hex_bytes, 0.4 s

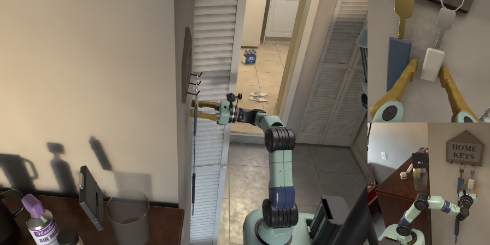R 39 578 857, -99 -10 11, 11 0 99, 48. Camera 2077, 0 60 80, 100 0 0

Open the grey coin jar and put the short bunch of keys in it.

7FE7FF809800800800DD3
